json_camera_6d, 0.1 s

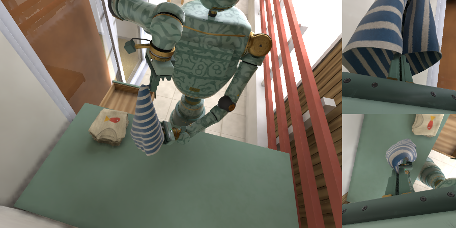R -59 -90 597, -25 62 74, -35 -77 53, 3. L -94 75 835, -76 -20 -62, -24 -80 55, 2. Base. Camera 1811, 5 -57 -82
{"right": {"position": [-0.059, -0.090, 0.597], "rotation": [-0.906, 0.124, -0.406, -0.345, -0.771, 0.535], "gripper": 0.003}, "left": {"position": [-0.094, 0.075, 0.835], "rotation": [0.608, -0.560, -0.563, -0.235, -0.805, 0.545], "gripper": 0.002}, "base": [0.000, 0.000, 0.000]}

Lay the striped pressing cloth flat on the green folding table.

{"right": {"position": [-0.057, -0.091, 0.600], "rotation": [-0.899, 0.151, -0.411, -0.374, -0.754, 0.540], "gripper": 0.003}, "left": {"position": [-0.054, 0.069, 0.839], "rotation": [0.507, -0.583, -0.635, -0.236, -0.803, 0.548], "gripper": 0.000}, "base": [0.000, 0.000, 0.000]}
